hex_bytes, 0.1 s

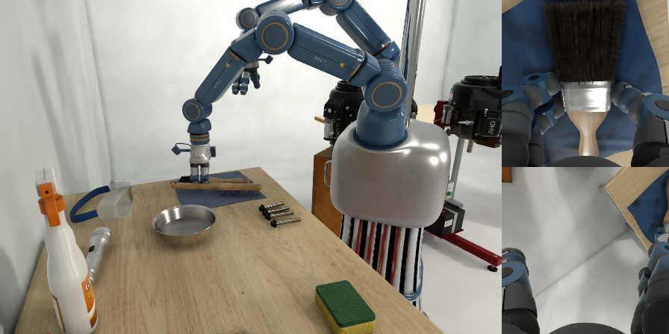R -12 176 1288, 0 100 0, -43 0 -90, 115, tips 0 -72 116, 15 70 117, -15 70 117. L -160 424 1051, 0 100 0, 4 0 100, 45, tips 0 35 115, 15 -32 117, -15 -33 117. Camera 450, -1 35 94, 100 2 0

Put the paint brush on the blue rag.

800800800800800800000800800800800800800800800800800800800800800800BB9800800800800800800800800800
